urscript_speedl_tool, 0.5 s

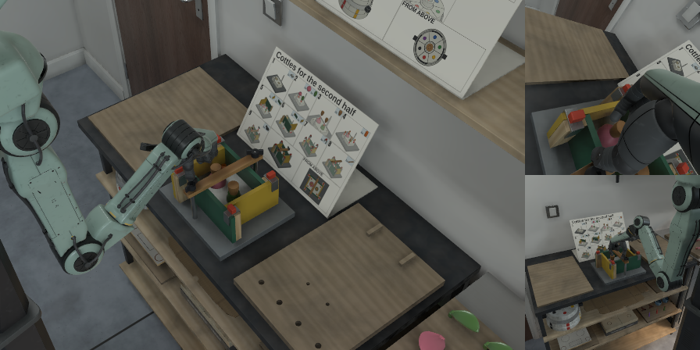R -172 1278 1231, 1 100 2, 22 -2 98, 30, tips 24 22 149, 20 90 150, 8 52 90, -13 48 79. Camera 1434, 0 73 69, 100 0 0

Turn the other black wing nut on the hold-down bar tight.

speedl(in_tool([-0.002, -0.083, -0.002, 0.00, 0.00, 0.00]), a=5)
rq_move(189)
set_thumb([-0.005, -0.001, 0.000])
set_index([0.000, 0.000, 0.000])
set_middle([0.000, 0.000, 0.000])
set_ring([0.000, 0.000, 0.000])
